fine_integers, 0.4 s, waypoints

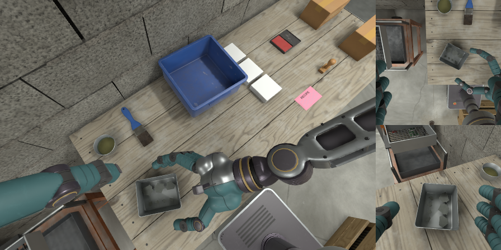R 709 257 169, 33 71 -62, 92 -40 4, 162, tips 0 -97 232, 37 94 235, 0 94 235, -37 94 235. L 791 418 486, 0 0 -100, 0 -100 0, 202, tips 0 120 232, 37 -117 234, 0 -117 234, -37 -117 234. Camera 703 214 766, 24 -21 -95, -62 -78 2
70888,25711,16883,-20661,-13822,-10238,16183,0,-9658,23154,3685,9355,23468,0,9355,23468,-3685,9354,23468,79129,41788,48621,31397,-18,-27,20170,0,11957,23179,3685,-11691,23447,0,-11691,23447,-3685,-11691,23447

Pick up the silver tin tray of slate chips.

70896,27357,13933,-20883,-12656,-10623,16205,0,-9668,23146,3685,9402,23452,0,9402,23452,-3685,9403,23452,79117,41867,48618,31409,-17,-17,20170,0,11957,23179,3685,-11691,23447,0,-11691,23447,-3685,-11692,23447
